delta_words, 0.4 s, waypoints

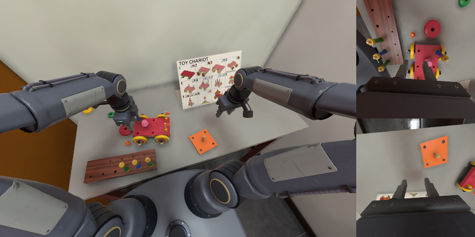R 211 496 371, -5 99 13, -95 -1 -31, 47. L -200 491 311, 0 100 1, -1 -1 100, 39. Base. Camera 669, 0 82 57, 100 0 0

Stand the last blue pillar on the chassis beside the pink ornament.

R right 0 L right 18 down 43 near 144 cw 4 B500500500
